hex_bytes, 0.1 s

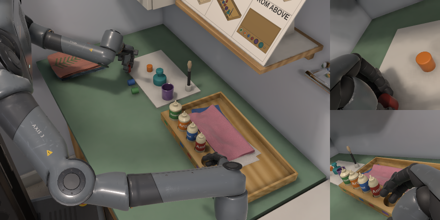R 93 849 654, -58 61 53, 68 0 74, 53, tips 17 12 124, 27 81 125, 6 81 125, -13 40 67. L -163 962 1274, 0 100 0, -21 0 -98, 16, tips 16 -28 123, 25 -61 125, 6 -60 125, -13 -40 61. Camera 991, -1 69 72, 100 1 0

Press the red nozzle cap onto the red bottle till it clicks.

8008008008008008007398008008008008008008008008008008008008008007C7800800800FCD80080080080080080080080E7FA8008007EC
